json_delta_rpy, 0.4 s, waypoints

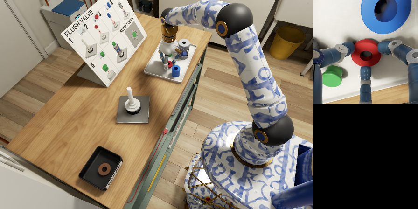R 532 -272 26, 0 0 -100, 76 66 0, 39, tips 0 -27 146, 24 14 146, -24 13 146. Base. Camera 248 400 761, 26 -48 -84, -90 -44 -3

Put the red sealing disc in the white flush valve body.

{"arm": {"position": {"x": 12.5, "y": 123.4, "z": 97.9}, "rotation": {"roll": -0.3, "pitch": 0.2, "yaw": 19.3}, "grip": 0.17, "thumb": {"thumb_x": 0.0, "thumb_y": 14.7, "thumb_z": -5.8}, "index": {"index_x": -18.0, "index_y": -11.0, "index_z": -8.0}, "middle": {"middle_x": 18.9, "middle_y": -11.1, "middle_z": -9.0}}}
